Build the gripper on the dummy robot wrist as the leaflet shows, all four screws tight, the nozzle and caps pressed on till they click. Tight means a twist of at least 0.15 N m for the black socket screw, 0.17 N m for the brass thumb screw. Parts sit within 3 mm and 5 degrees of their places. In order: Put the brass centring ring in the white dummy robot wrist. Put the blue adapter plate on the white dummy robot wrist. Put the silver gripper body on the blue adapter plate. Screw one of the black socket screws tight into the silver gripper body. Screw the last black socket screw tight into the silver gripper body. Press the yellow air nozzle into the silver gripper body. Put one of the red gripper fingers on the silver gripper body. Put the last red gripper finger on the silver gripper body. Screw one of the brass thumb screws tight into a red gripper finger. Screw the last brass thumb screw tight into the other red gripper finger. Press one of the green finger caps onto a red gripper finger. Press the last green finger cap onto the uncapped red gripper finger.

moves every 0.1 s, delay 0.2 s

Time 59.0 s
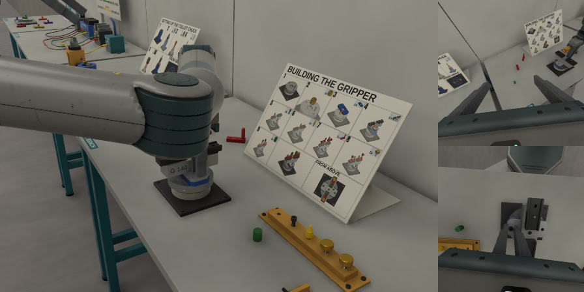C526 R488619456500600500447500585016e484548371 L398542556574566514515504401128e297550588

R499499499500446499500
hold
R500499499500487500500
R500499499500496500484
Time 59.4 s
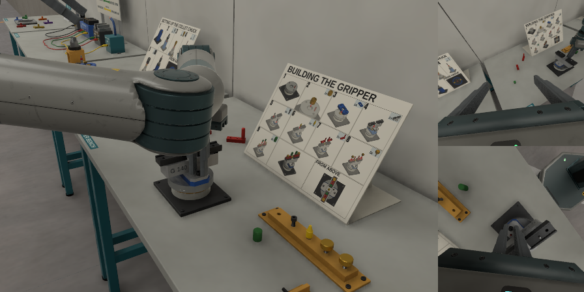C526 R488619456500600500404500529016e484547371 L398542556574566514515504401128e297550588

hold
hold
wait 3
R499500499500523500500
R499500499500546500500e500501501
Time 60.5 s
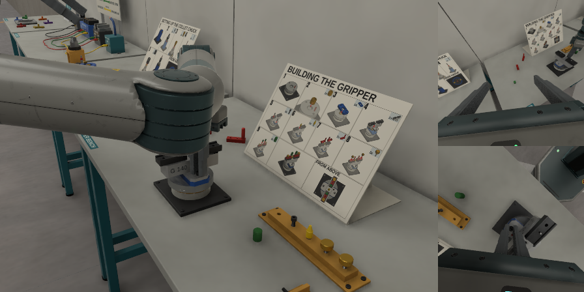C526 R488619456500600500417500556011e484547371 L398542556574566514515504401128e297550588

R499500499500577500500
R499500499500578500500
R499500499500578500500
R499500499500578500500e499506500
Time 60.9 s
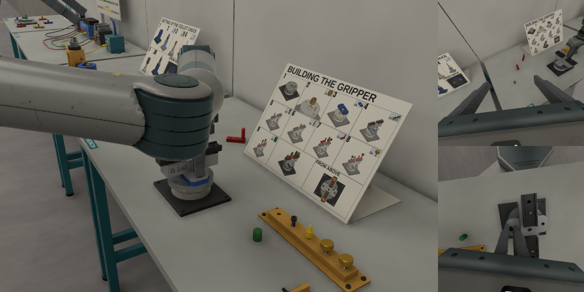C526 R488619456500600500485500599011e484549371 L398542556574566514515504401128e297550588

R499500499500577500500
R499500499500577500500
R499500499500577500500
R499500499500577500500
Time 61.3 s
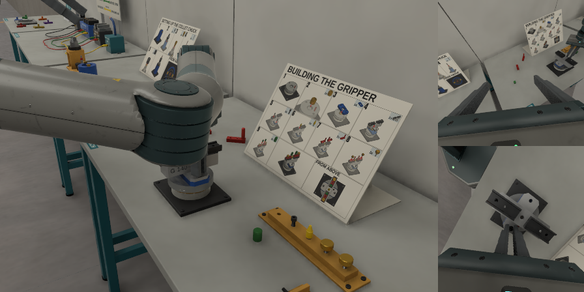C526 R488619456500600500563500577011e484551371 L398542556574566514515504401128e297550588

R499500499500578500500e499507500
R499500499500578500500
R499500499500578500500
R499500499500577500500
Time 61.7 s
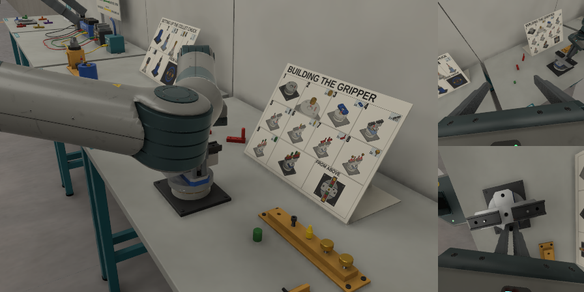C526 R488619456500600500600500505011e483553371 L398542556574566514515504401128e297550588

R499500499500577500500
R499500499500577500500
R499500499500577500500e499507501
R499500499500577500500
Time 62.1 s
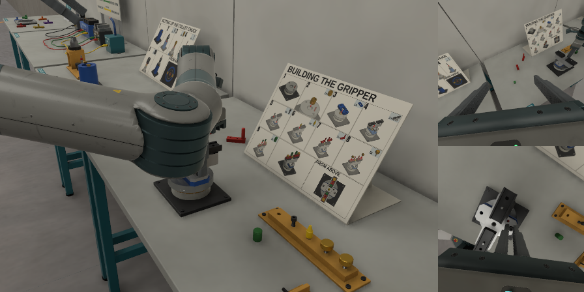C526 R488619456500600500571500429011e483556371 L398542556574566514515504401128e297550588

R499500499500578500500
R499500499500578500500
R499500499500578500500
R499500499500577500500
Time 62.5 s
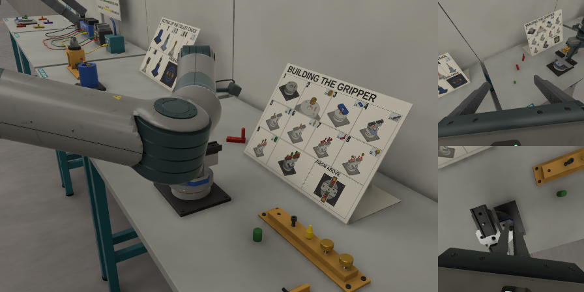C526 R488619456500600500495500400011e482558371 L398542556574566514515504401128e297550588

R499500499500577500500
R499500499500573500515
R499500499500554500504
hold
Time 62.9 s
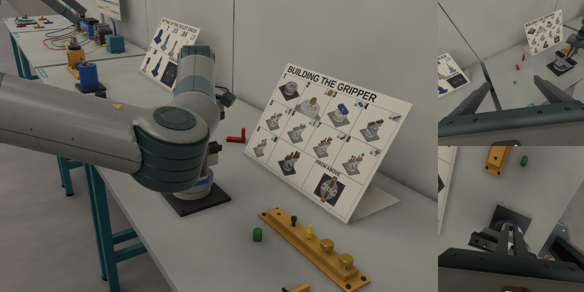C526 R488619456500600500423500437011e482561371 L398542556574566514515504401128e297550588

hold
R500499499500500500500
R500499499500478500500
R500499499500454500500e502491499
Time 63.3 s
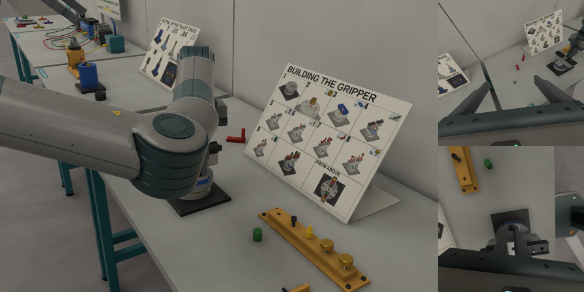C526 R488620456500600500402500478015e481564372 L398542556574566514515504401128e297550588

R500499499500436500500
R500499499501427500500
R499499499501424500500
R499499499501423500500
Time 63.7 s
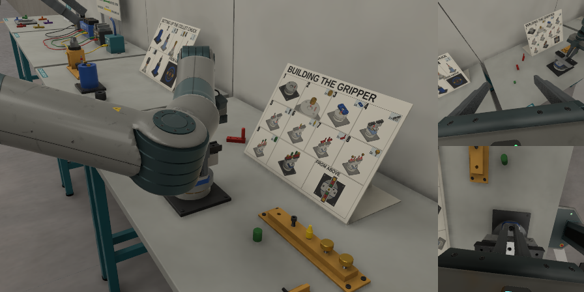C526 R488619456500600500416500445015e482562372 L398542556574566514515504401128e297550588

R499499499500423500500
R500499499500423500500
R500499499500423500500
R500499499501422500500
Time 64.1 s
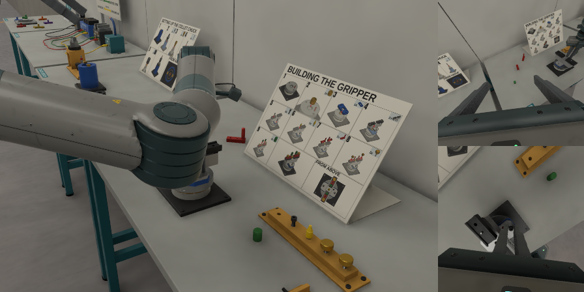C526 R488620456500600500483500401015e482559371 L398542556574566514515504401128e297550588

R500499498501422500500e502489499
R499499498501422500500
R499499499501423500500
R499499499500423500500
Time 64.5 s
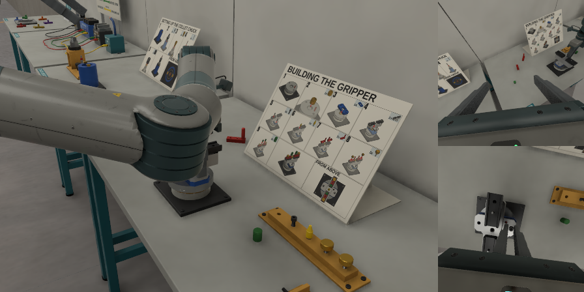C526 R488620456500600500562500421015e483556371 L398542556574566514515504401128e297550588

R500499499500423500500
R500499499500423500500
R500499499501423500500
R499499499501423500500
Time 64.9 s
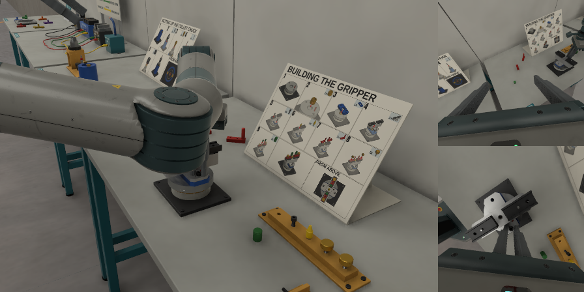C526 R488619456500600500600500493015e483553371 L398542556574566514516504401128e297550588

R499499499501422500500
R499499499500422500500
R500499499500422500500e502490503
R500499499500423500500
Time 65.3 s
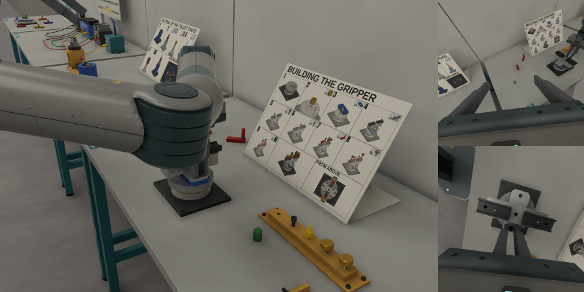C526 R488619456500600500572500569015e483552371 L398542556574566514515504401128e297550588

R500499499500423500500
R499499499501423500500
R499499499501423500500
R499499499500423500500
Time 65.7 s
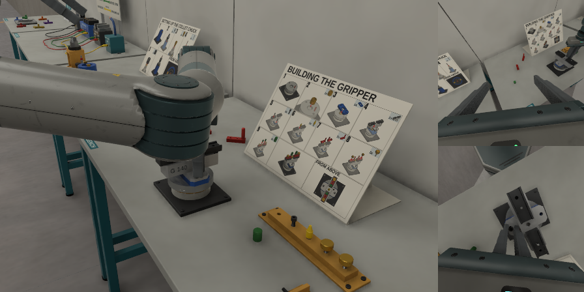C526 R488619456500600500497500600015e484549371 L398542556574566514515504401128e297551588

R500499499500423499500
R500499499500427499500
R500499499500446500500
R499499499500468500500
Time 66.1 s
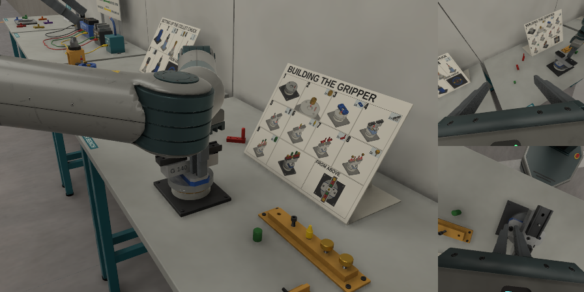C526 R488619456500600500424500565015e484547371 L398542556574566514515504401128e297551588

R499499499
R499499499500496500484
hold
hold
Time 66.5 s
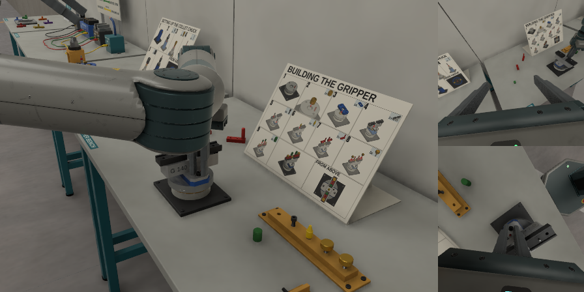C526 R488619456500600500403500523015e484547371 L398542556574566514515504401128e297551588

hold
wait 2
R499499499500523500500
R499499499500547500500
R499499499500566500500e500501502
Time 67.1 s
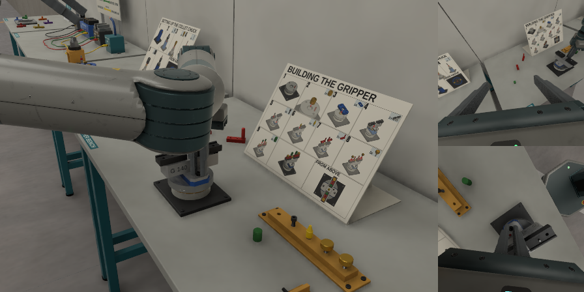C526 R488619456500600500403500523012e484547371 L398542556574566514515504401128e297551588

R499499499500574500500
R499499499500576500500
R499499499500577500500
R499499499500577500500
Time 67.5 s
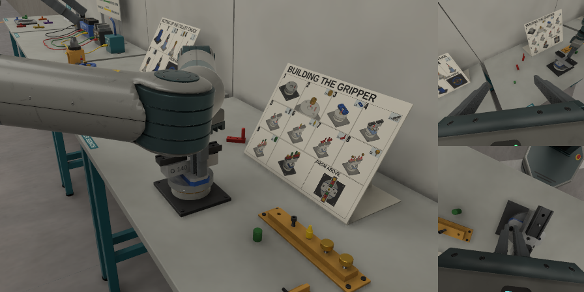C526 R488619456500600500438500578012e484547371 L398542556574566514515504401128e297550588

R499499499500577500500
R499499499500578500500
R499499499500578500500
R499499499500578500500
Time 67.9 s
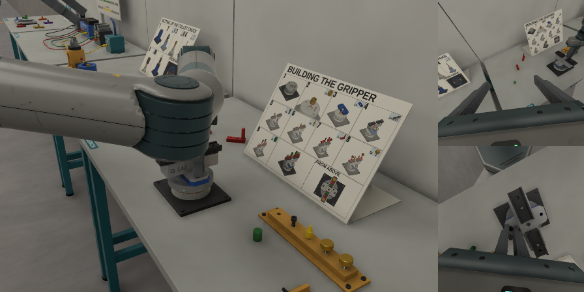C526 R488619456500600500516500599012e484549371 L398542556574566514515504401128e297550588

R499499499500577500500
R499499499500577500500
R499499499500577500500e499506501
R499499499500577500500
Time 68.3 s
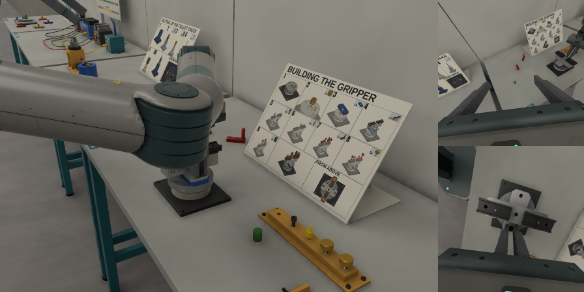C526 R488619456500600500584500554012e484552371 L398542556574566514515504401128e297550588

R499499499500577500500
R499499499500578500500
R499499499500578500500
R499499499500578500500e499506502
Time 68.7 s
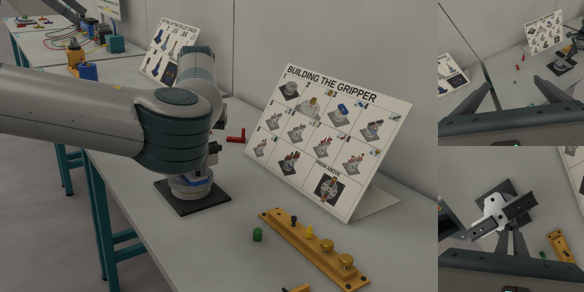C526 R488619456500600500597500474012e483554371 L398542556574566514515504401128e297550588

R499499499500577500500
R499499499500577500500
R499499499500578500500
R500499499500578500500
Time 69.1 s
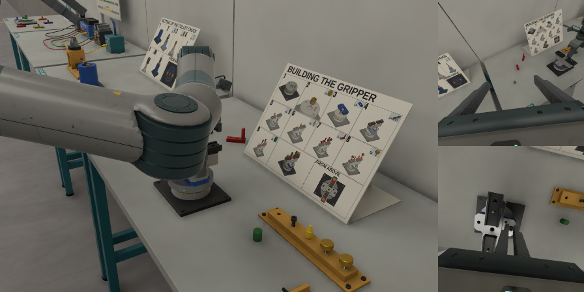C526 R488619456500600500546500411012e483556371 L398542556574566514515504401128e297550588

R500499499500577500500
R500499499500572500500
R500499499500563500500
R500499499500544500500
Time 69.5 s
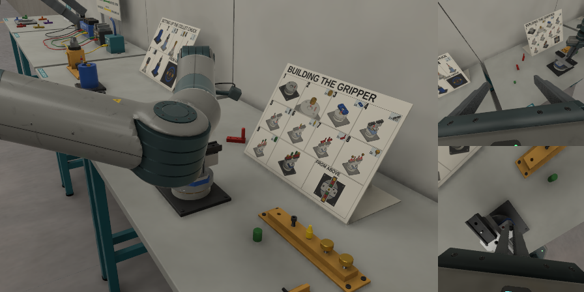C526 R488619456500600500466500406011e482559371 L398542556574566514516504401128e297550588

hold
hold
R499499499
hold
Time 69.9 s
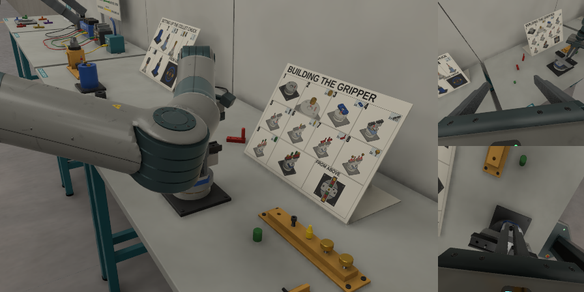C526 R488619456500600500427500431012e482561371 L398542556574566514515504401128e297550588

hold
R499499499500501500514
R499499499500501500504
hold
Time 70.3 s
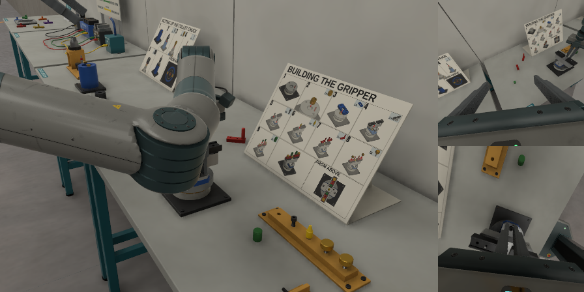C526 R488619456500600500426500432013e482561371 L398542556574566514515504401128e297550588

hold
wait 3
R500494499
R500487499
R500470498501499500500e504482501
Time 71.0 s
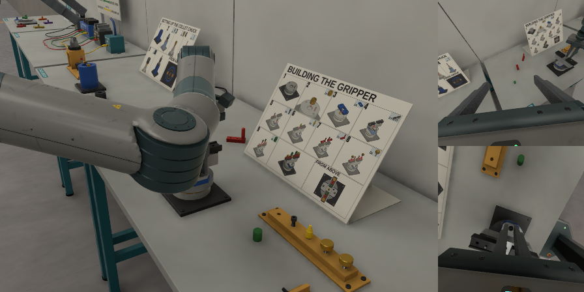C526 R488619456500600500426500433016e482561372 L398542556574566514515504401128e297550588

R503456496500495500500
R515449489500481500500
R529453482500465500528
R540466475500451500500e504457482
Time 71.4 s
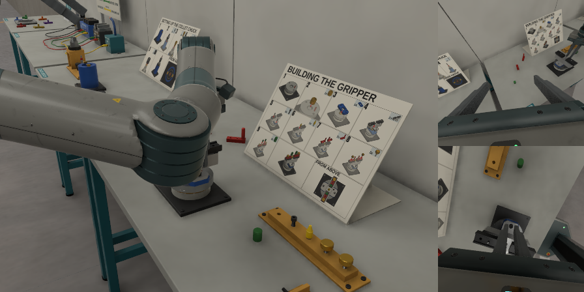C526 R488613456500600500427500432016e482557371 L398542556574566514515504401128e297550588

R545478472500444500500e502458478
R546488471500441500500e501465481
R546493471500440500500
R546498472501439500500
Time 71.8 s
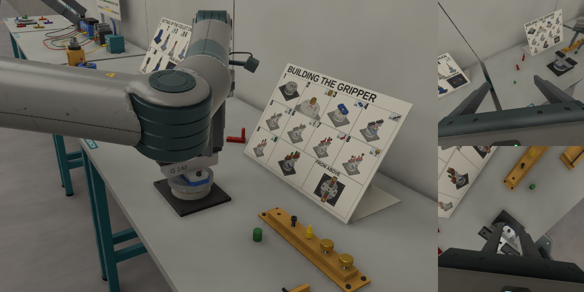C526 R498601450500600500462500407044e484545367 L398542556574566514515504401128e297550588

R546502472501438499500
R546505472501438499500
R546508471500439499500
R545511472500439499500
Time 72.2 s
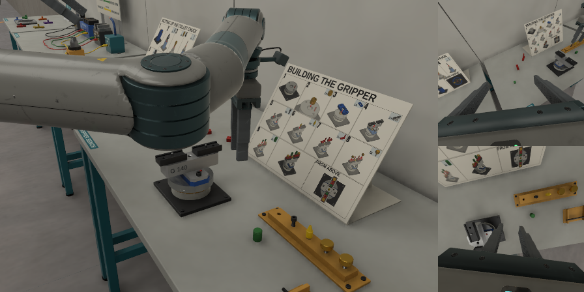C526 R513599441499600500526500403044e483540362 L398542556574566514515504401128e297550588

R544514473500439499500
R542518474500439499500
R539525476500443499500
R535531478500450499500
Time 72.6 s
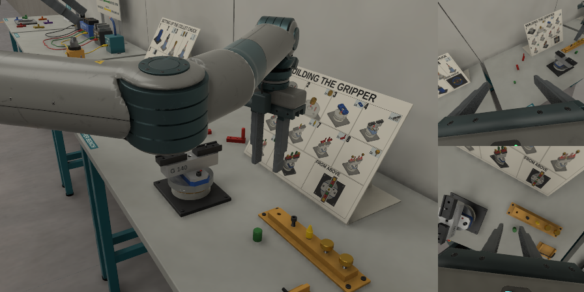C526 R527603433499600500580500440044e483541360 L398542556574566514515504401128e297550588

R525531484500464499500
R515526490500478499500
R506517495
hold
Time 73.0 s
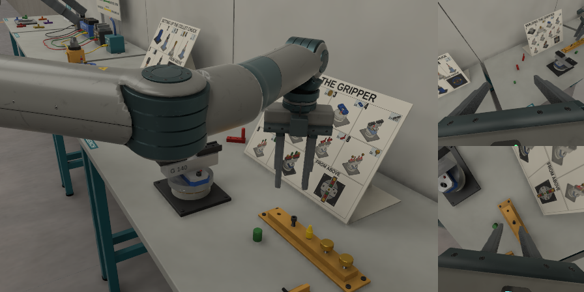C526 R539611426499600500600501492044e483544361 L398542556574566514515504401128e297550588

hold
hold
hold
R500503499
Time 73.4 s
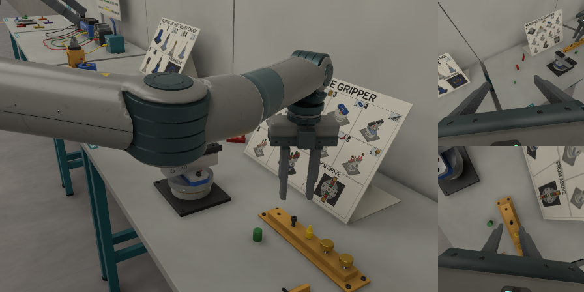C526 R541616425500600500600500501044e483546362 L398542556574566514515504401128e297550588

R500508499500500500486
R500517499
R500525499501500500500
R500530499
R500530499
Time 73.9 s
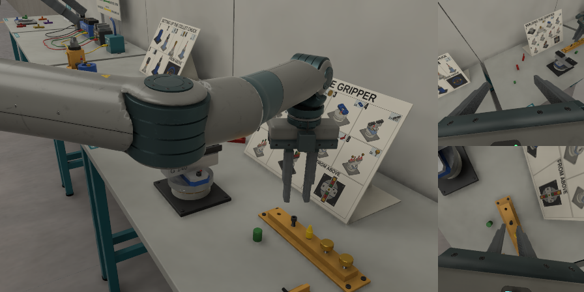C526 R541618425500600500600500501030e483547362 L398542556574566514515504401128e297550588

R500524500
R499517500
R499509500
hold
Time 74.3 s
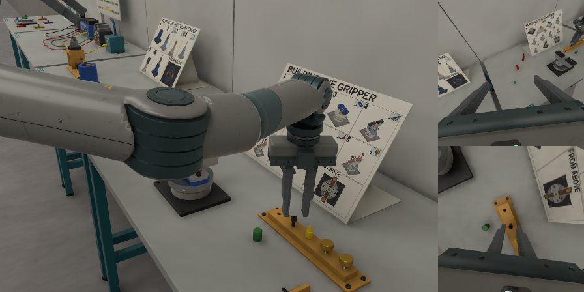C526 R541627425500600500600500501030e482551363 L398542556574566514515504401128e297550588

hold
R499500499500500500470
hold
hold
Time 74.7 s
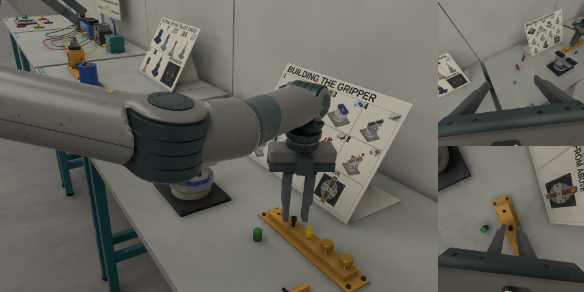C526 R541630425500600501600500501030e482553363 L398542556574566514515504401128e297550588

hold
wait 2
R499494500
R499486500
R499469500
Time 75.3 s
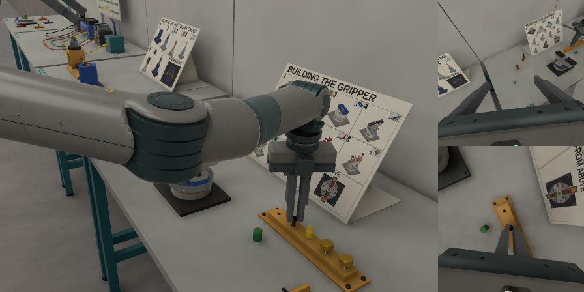C526 R541630425500600500600500501010e482553363 L398542556574566514515504401128e297550588

R499451499500498500500
R498434500500492500500
R495424502500483500500
R488425507500468500500e504462503
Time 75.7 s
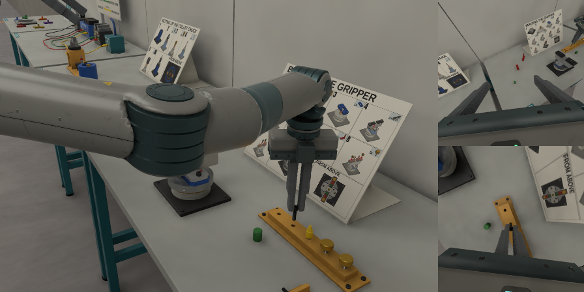C526 R541620425500600500600500501010e483549362 L398542556574566514515504401128e297550588

R480432514500454500500
R468449524499444500500
R458464532499439500500
R450478537499438501500
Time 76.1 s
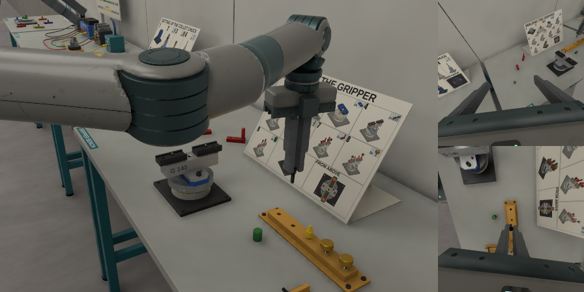C526 R537598428501600501594499535010e483538361 L398542556574566514516504401128e297550588

R447486540500437501500
R445492541500437501500
R444495541500437501500
R443498542500437501500
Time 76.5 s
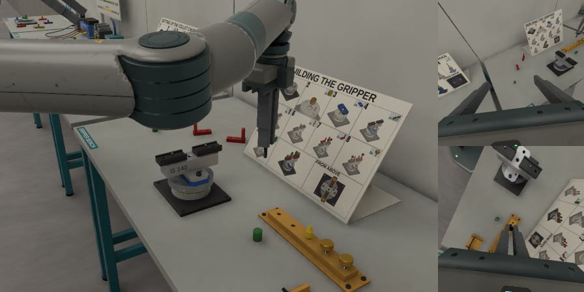C526 R523591439501600500551500586010e484534363 L398542556574566514515504401128e297550588

R444499541500437501500
R444500542500437501500
R444501541500437500500
R444503541500437500500e501500536
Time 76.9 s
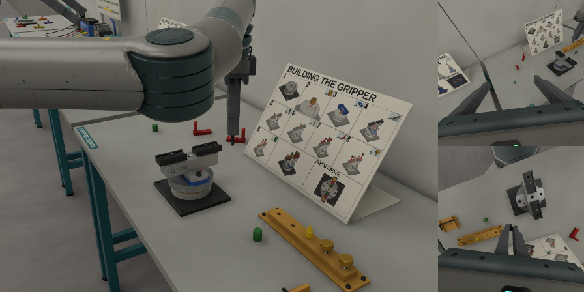C526 R506590453500600500485500599010e485534370 L398542556574566514516504401128e297550588

R445505541500437500500
R446512540500437501500
R450520537500439501500
R461535528501448501500
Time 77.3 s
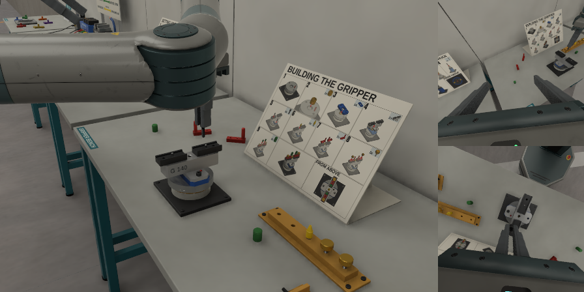C526 R489591466501600499426501567010e485534380 L398542556574566514516504401128e297550588

R474546518501460500500
R487546508501475500500
R494537503
R498521500
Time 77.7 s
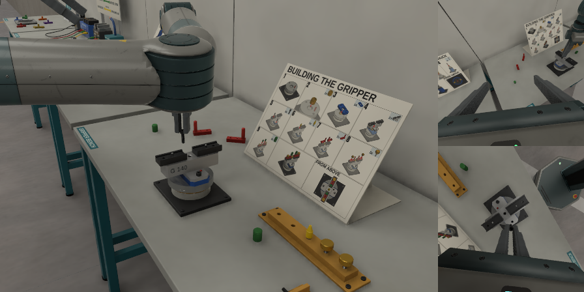C526 R477602475500600500402500518010e485540390 L397543556574566514516504401128e297550588

hold
R499503499
hold
hold
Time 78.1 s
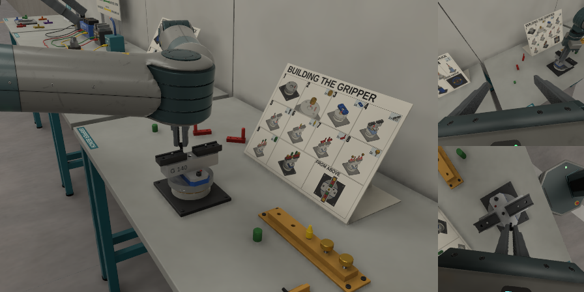C526 R476610476500600500401500511010e484545391 L398542556574566514515504401128e297550588

R500499499
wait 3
R500498498
hold
hold
R500502498500499500500
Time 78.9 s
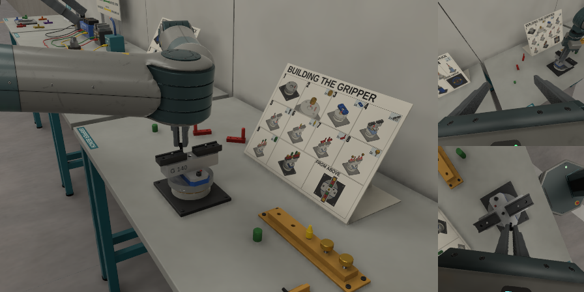C526 R476610476500600500401500511010e484545391 L398542556574566514515504401128e297550588

R500506498
R500511498
R500513499
R500514499
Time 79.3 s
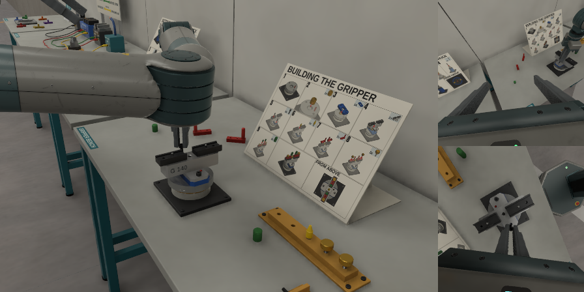C526 R476611476500600500401500510010e484545391 L397542556574566514515504401128e297550588

R500514499
R500515499
R500514499
R500510499
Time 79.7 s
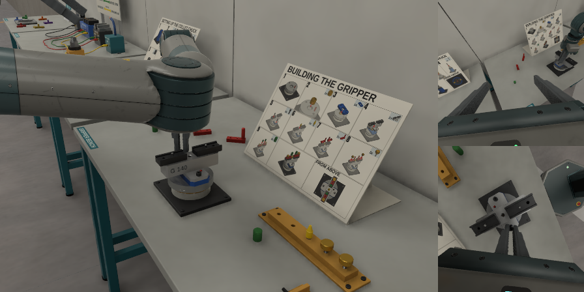C526 R476615476500600500401500510010e484548391 L398542556574566514515504401128e297550588

hold
hold
hold
R500501498500523500500
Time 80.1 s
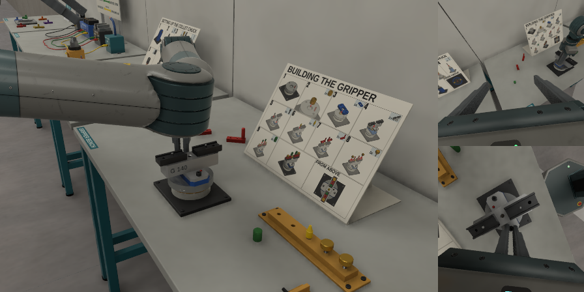C526 R476618476500600500401500510010e484550391 L397542556574566514515504401128e297550588

R500501498500546500500
R500501498500567500500
R500501498500574500500
R500501498500577500500
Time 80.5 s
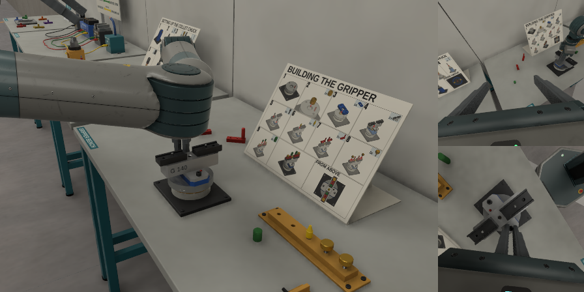C526 R476618476500600500407500536010e484550391 L397542556574566514516504401128e297550588

R500501498500578500500
R500501498500578500500
R500501498500578500500
R500501498500578500500
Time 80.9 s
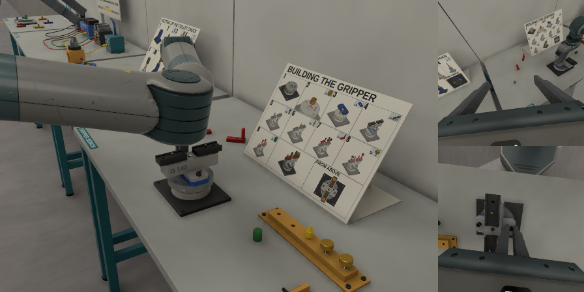C526 R476618476500600500462500593010e483553391 L397542556574566514515504401128e297550588

R500501498500578500500
R500501498500578500500
R500501498500578500500
R500501498500578500500
